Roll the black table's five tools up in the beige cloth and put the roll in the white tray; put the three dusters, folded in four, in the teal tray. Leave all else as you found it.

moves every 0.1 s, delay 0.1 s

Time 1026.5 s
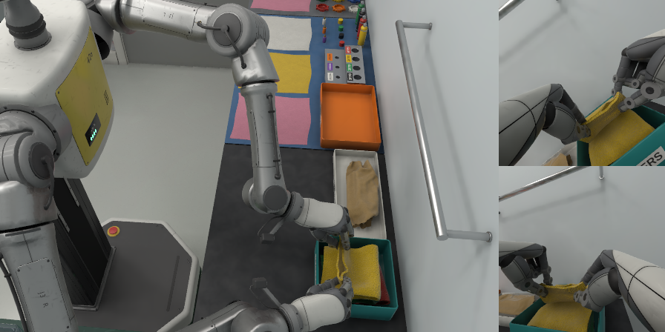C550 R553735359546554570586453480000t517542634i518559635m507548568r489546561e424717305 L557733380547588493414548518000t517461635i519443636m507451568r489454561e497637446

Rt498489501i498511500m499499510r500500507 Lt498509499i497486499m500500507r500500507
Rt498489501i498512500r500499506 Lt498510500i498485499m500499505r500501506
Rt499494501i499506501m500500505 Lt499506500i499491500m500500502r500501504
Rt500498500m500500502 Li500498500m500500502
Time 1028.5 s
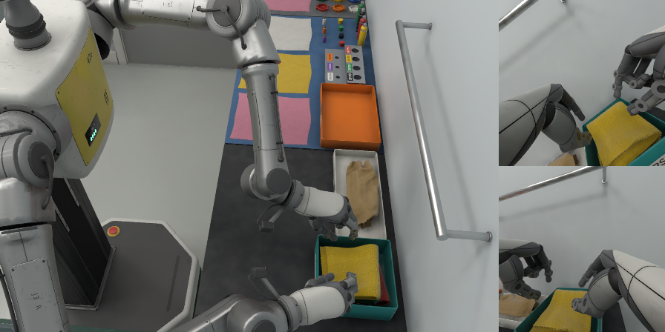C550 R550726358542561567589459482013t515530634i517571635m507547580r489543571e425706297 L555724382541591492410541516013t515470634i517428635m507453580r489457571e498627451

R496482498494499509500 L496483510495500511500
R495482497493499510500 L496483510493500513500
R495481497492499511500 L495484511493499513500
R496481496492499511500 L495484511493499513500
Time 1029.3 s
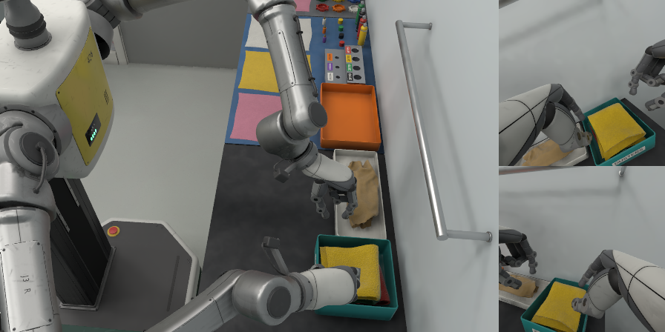C550 R547712354519582553598484489013t515530634i517571635m507547580r489543571e435665285 L550711389506596474401509509013t515470634i517428635m507453580r489457571e503617476

R497488498495499507500 L497489508495500509500
R497491499496499505500 L498493505497500506500
L498496502
hold
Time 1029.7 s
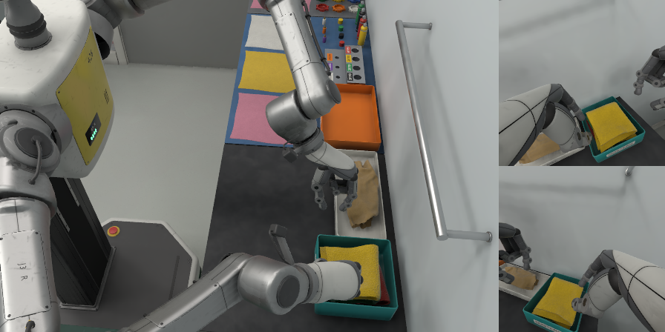C550 R546709353512586549599491491013t515530634i517571635m507547580r489543571e437657285 L549708391497595470400500509013t515470634i517428635m507453580r489457571e504617482

hold
hold
hold
hold
hold
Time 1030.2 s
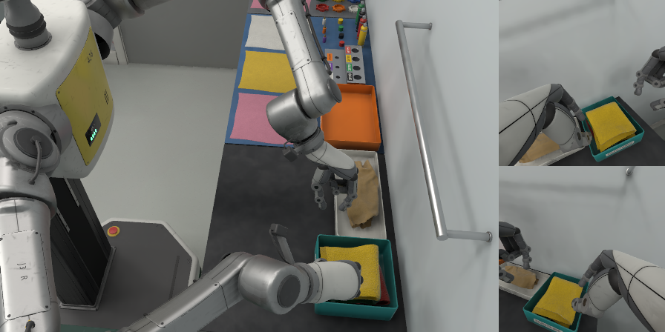C550 R546709353512586549599491491013t515530634i517571635m507547580r489543571e437657286 L549708391497595470400500509013t515470634i517428635m507453580r489457571e504617482

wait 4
R501501502499500500500e505500502 L501502501
R505504503e510502504 L504505499
R512511505498500502500 L510513496499500500500
R517519506496500503500 L517520493
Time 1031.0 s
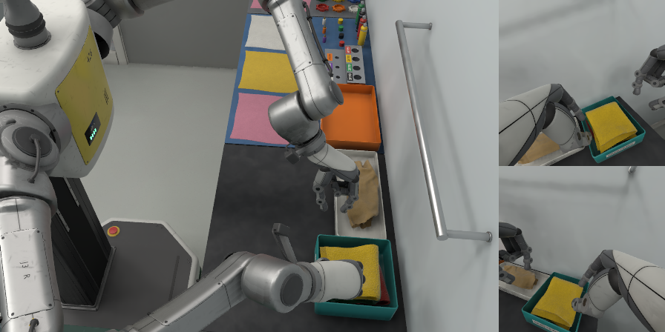C550 R547711353512587548599491491013t515530634i517571635m507547580r489543571e439657286 L550710390497595470400500509013t515470634i517428635m507453580r489457571e504618481

R522523508495500503500 L522525491498500500500
R524525508494500503500 L524527490
R525525509494501503500 L524528490498500500500
R525525509494501503500 L524528490
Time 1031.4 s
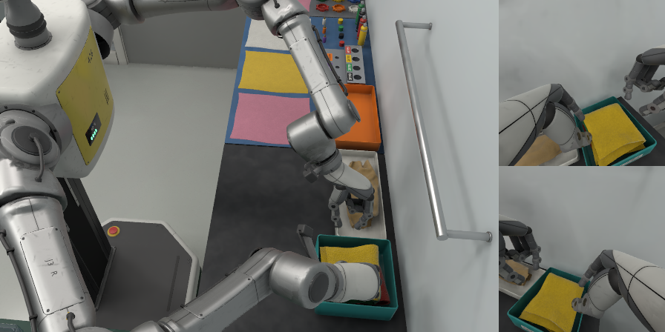C550 R558723356506591541600497492013t515530634i517571635m507547580r489543571e452664293 L561723385496595468400499509013t515470634i517428635m507453580r489457571e507634476

R523524508494501503500 L523527491498499499500
R520523507495500502500 L519525492498499499500
R513520505496500501500 L513521495
R507516504 L506517497
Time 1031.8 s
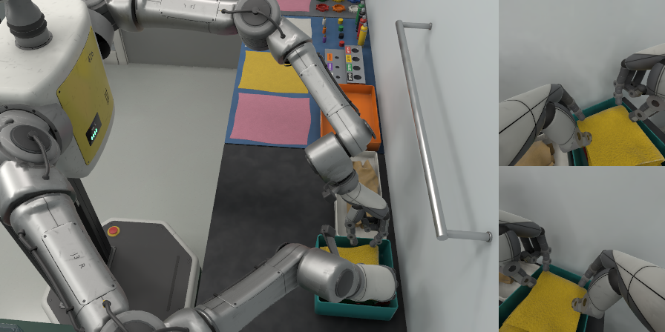C550 R567734358503594535600500492013t515530634i517571635m507547580r489543571e462670301 L570734381496594467400499509013t515470634i517428635m507453580r489457571e507649470

R502514502 L502514499
R499513502 L499513500499500499500
R499512500 L499512502
R499512500e503506504 L498513502
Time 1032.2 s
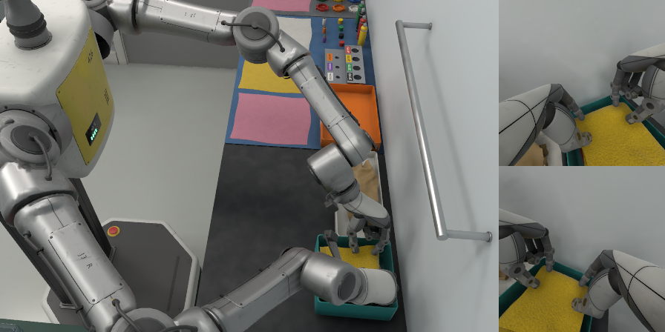C550 R568739359503594534600500492013t515530634i517571635m507547580r489543571e463673302 L571739381496594466400499509013t515470634i517428635m507453580r489457571e507653468

R499512501 L498512501
R499509502 L498510501
R498507501 L499506501
R499503501 L499503501i499500500
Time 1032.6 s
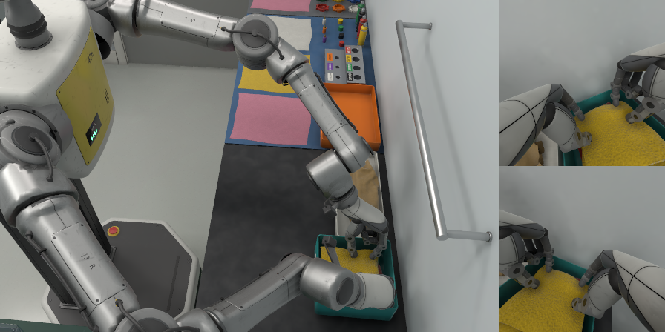C550 R568744359503594534600500492013t515530634i517571635m507547580r489543571e463676303 L571745381497594466400500509013t515470634i517428635m507453580r489457571e506658467

R499501501
Ri499501501
hold
Rt500499500
Ri499501500 Lt500501500
Li500500501
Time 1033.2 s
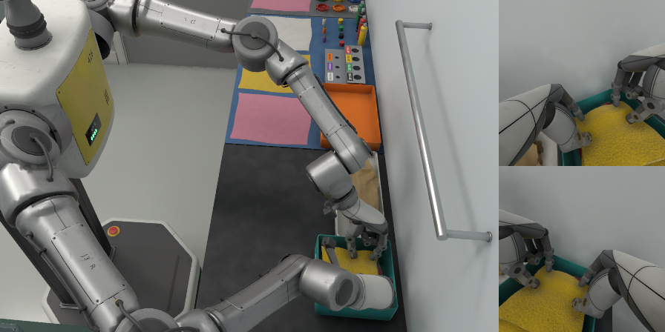C550 R568744359503594534600500492013t515530634i516571636m507547580r489543571e463676304 L571745381497594466400500509013t515470634i516428635m507453580r489457571e506658467

L498499501
L497499501
hold
Rt500498500i500501499
Li500500499
hold
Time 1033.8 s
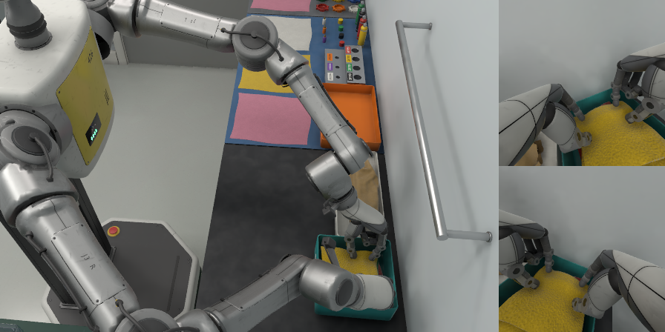C550 R568745359503594534600500492013t515530634i516571635m507547580r489543571e463676304 L570745381497594466400500509013t515470634i516428636m507453580r489457571e506658467

hold
Rt500503499i500499500m500500499
Rt501509498i501494499m500500497r500501498 L498498501
R499497501t501513497i502489497r500500497 L498497501
R499494501t501512497i502489497m500500496r500500497 L499494501
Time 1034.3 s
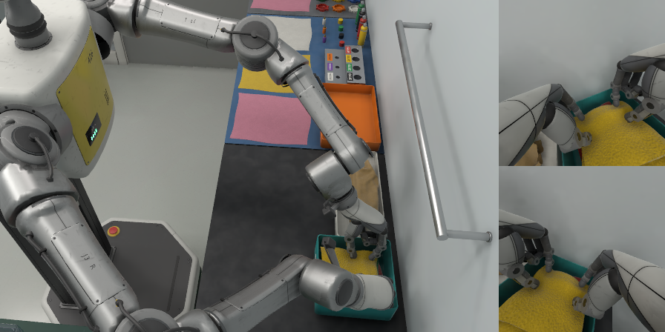C550 R568745359503594534600500492008t516533633i517568634m507547579r489544570e463676304 L570745381497594466400500509013t515470634i516428635m507453580r489457571e506658467

R499489501t500507498i501493498m500500497r500500497 L499490501
R499486501t499501500i499499500m500500497r500500497 L498486502
R499483501t499498501i499502501m500500497r500500497 L498483502
R498481501t499497501i499503501m500500497r500501497 L497481502
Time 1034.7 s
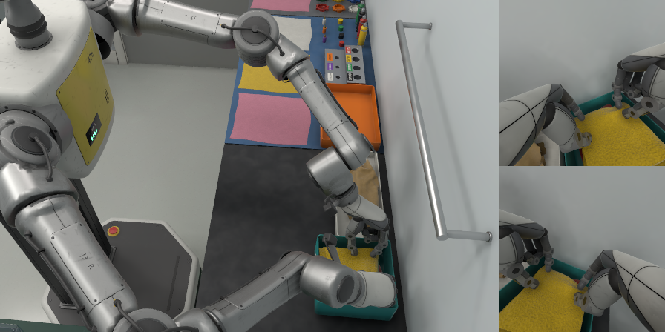C550 R568739359503594534600500492000t517539632i517563633m507547574r489544566e463673302 L571740381497594466400500509014t515471634i516428635m507453580r489457571e507654468

R496480501t499497501i499503501m500500497 L495480503
R491478499t499497501i499504501m500500499 L491478506t500504500i500496500
R485474498502500499500t498493501i499507501m500500502r500499503 L486473509t499506500i500493500
R480471496503500498500t498488501i499511501m500498505r500499506 L480470512e500465513
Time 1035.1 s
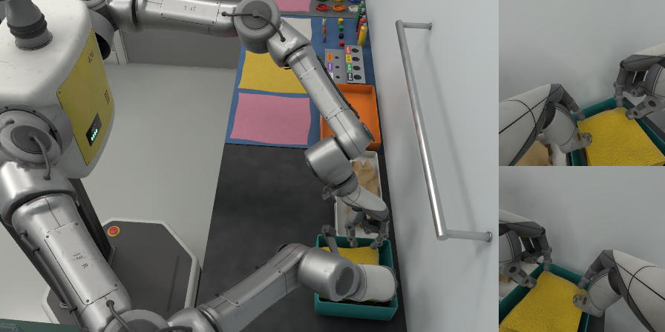C550 R566732358504594535600499492005t516536633i517567634m507548572r489545564e462670300 L568732382497594466400500509017t515473634i516427635m507453580r489457571e507648471

R477469496503500498500t498488501i500511501m500497505r500499506 L476467514e499463515
R476468495503500498500m500499504r500500505 L475467515
R476469495e481477486 L476467516
R477471496502499499500m500502503r500500501 L477469515
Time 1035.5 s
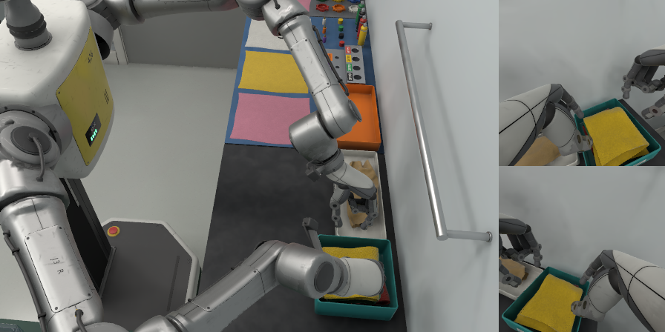C550 R557719356507592538600496491022t514524634i517578635m507545578r489543571e453663293 L559719388498594465400501509023t514477634i516421635m507453580r489457571e507631478

R479473497503499499500 L479472514
R483478497 L483478511
R489486498502500500500 L489485507
R494493500 L494493504
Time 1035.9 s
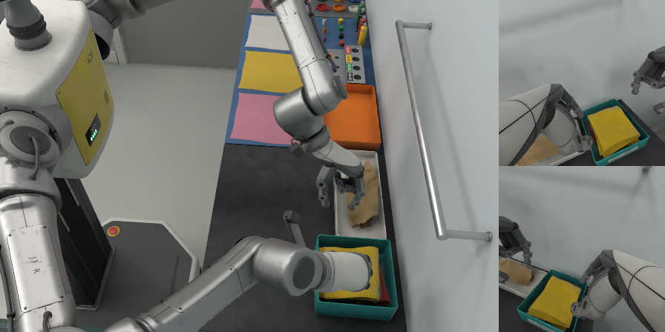C550 R548708354508591541599495491024t514523634i517579635m507547580r489543571e443654288 L552708393497594466400500509023t514477634i516421635m507453580r489457571e504618485

hold
hold
hold
hold
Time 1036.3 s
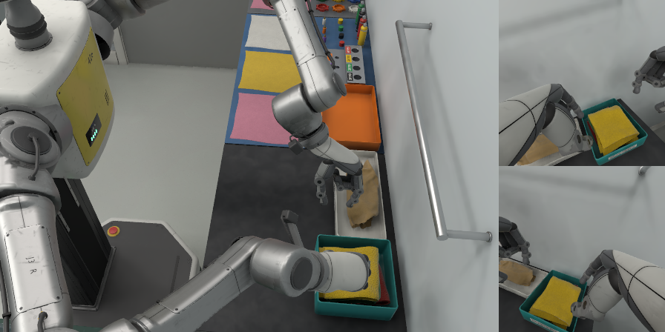C550 R548708354508590542599495491024t514523634i517579635m507547580r489543571e443654288 L551707393497594466400500509023t514477634i516421635m507453580r489457571e504618486

hold
hold
hold
L499499501
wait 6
R497498501t500497500i500503500 L497498503t500504500i500497500
R495497502499500499500t499493500i500507500 L495498507t499507500i500493500
R491496503498500499500t499490500i500510500 L491497513501500499500t499510500i500490500
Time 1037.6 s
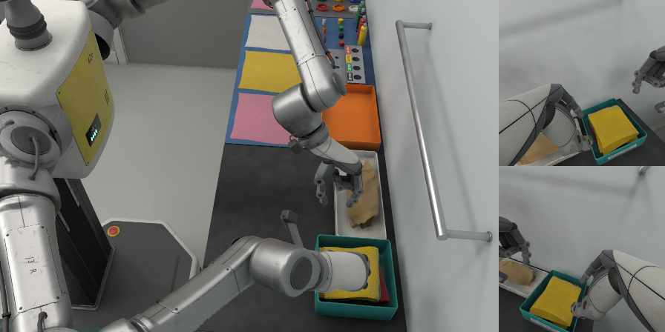C550 R548708354508590542600495491024t514522634i517579635m507547580r489543571e443654288 L551707393497594466400500509024t514477634i516421635m507453580r489457571e504618486

R486496504497500500500t498489500i499511500 L488496519501500498500t498511500i500489500
R482495503497500500500t498489499i499511500 L485495524501500498500t498511500i500489500
R481495504497500500500t498489499i500511500 L482496527502500499500t498511500i500489500
R481495505497500499500t498489500i500511500 L482496528502500499500t498511499i500489500
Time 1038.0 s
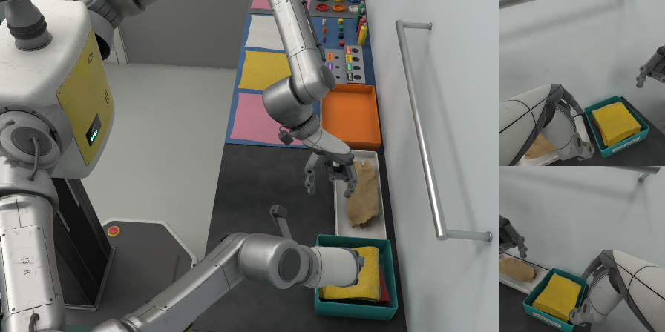C550 R543707355509592539599494491043t512510634i516592635m507547580r489543571e440652286 L547706400499594467400502509043t512490634i516408635m507453580r489457571e503613491

R481495504496500499500t498489500i500511500 L482496527502500498500t498511499i500489500e494486516
R480495504496500500500t498489500i500510500 L483496527502499498500t498511499i500491500
R480495504496500500500t499490499i501509499 L482495527502499499500t498510499i500491499
R481495504497500500500 L482496527502500499500
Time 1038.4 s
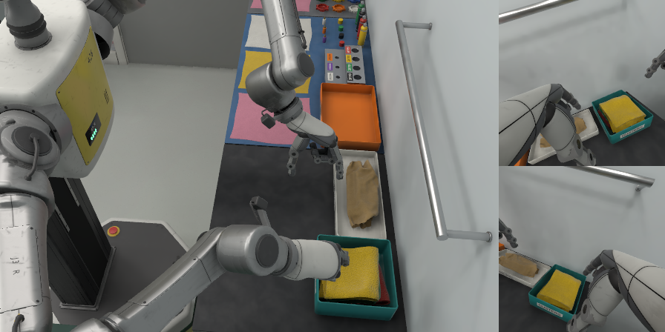C550 R534705356510594533599492491067t509494634i516608635m507547580r489543571e434650284 L539704413502595469400505508067t509505633i516392635m507453580r489457571e500606502

R481495504497500500500i500502499 L483496528502500498500
R481495504496500500500 L483496528502500498500t500501500
R481495504496500500500 L482496526502500499500
R482495504497500500500 L483496524502500499500
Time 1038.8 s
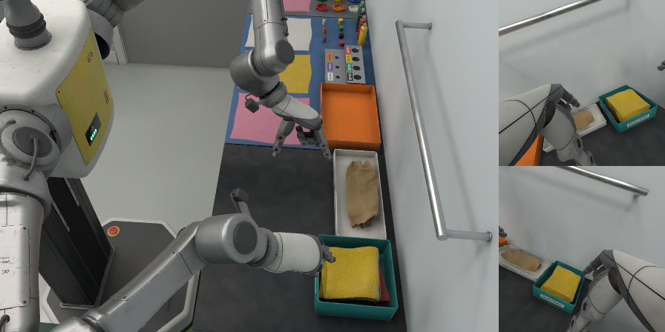C550 R526703357511595528599491491071t509490633i516608636m507547580r489543571e430647283 L532703425505596471401508508073t509510633i516388634m507453580r489457571e496603511

R484496503497500500500 L486496522502500499500
R489497502 L490498516
R494498502 L494499509
L497500504
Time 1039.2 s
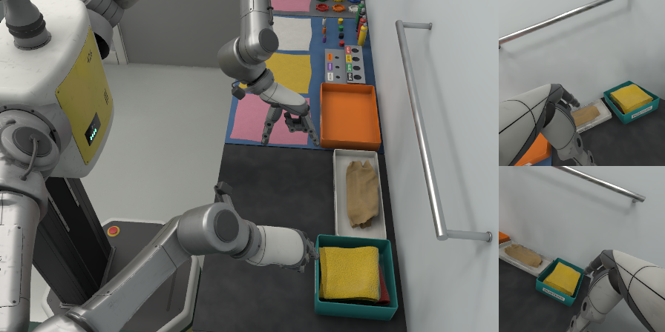C550 R521702358511596525599491491071t509490633i516607636m507547580r489543571e428646283 L527702432506596473401509508073t509510633i516388634m507453580r489457571e494602516

R498499501
hold
hold
hold
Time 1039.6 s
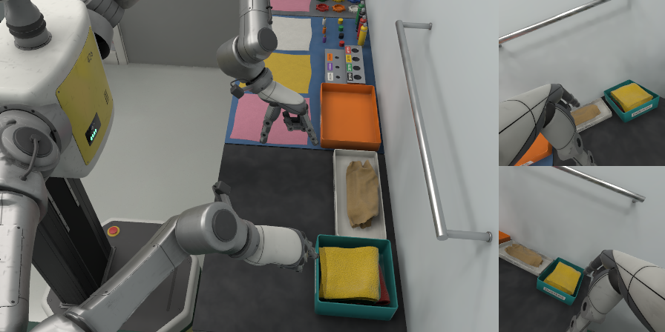C550 R521702358511596525599491492071t509490633i516607636m507547580r489543571e428646283 L527702433506596473401508508073t509510633i516388634m507453580r489457571e494602516

hold
hold
hold
L499499501
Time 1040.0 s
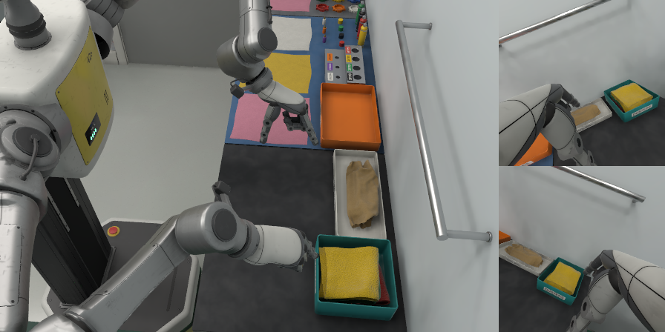C550 R521702358511596525599491492071t509490633i516607636m507547580r489543571e428646283 L527702433506596473401508508073t509510633i516388634m507453580r489457571e494602516

hold
hold
hold
hold
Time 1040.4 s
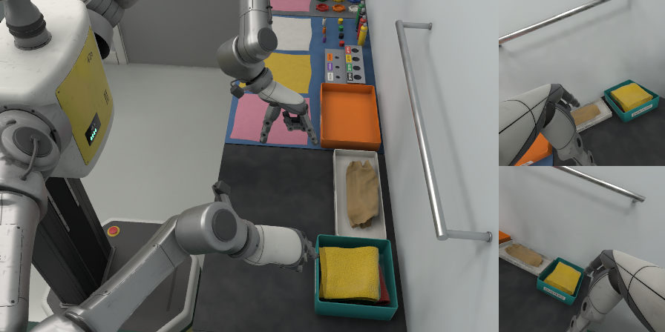C550 R521702358511596525599491492071t509490633i516607636m507547580r489543571e428646283 L527702433506596473401508508073t509510633i516388634m507453580r489457571e494602516

done
